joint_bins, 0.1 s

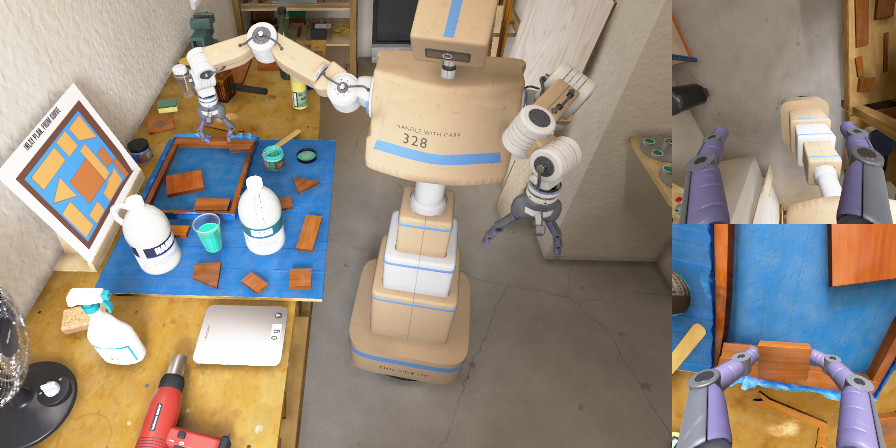R joints 49 121 -82 65 -71 31 113, -14 -749 94, 0 0 -100, 30 -95 0, 54, tips 0 -35 146, 0 35 146. L joints 135 -5 -147 52 -78 70 -140, 470 199 284, 0 0 -100, 0 -100 0, 126, tips 0 75 146, 0 -74 147. Torso joints 533. Base. Camera 1206 -31 1056, -67 -17 -72, -22 98 -3

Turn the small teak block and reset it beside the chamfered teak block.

126 123 127 121 127 130 131 80 128 128 128 128 128 128 128 128 128 128 128 128 128 255 128 128 128 128 128 128 128 128 128 128
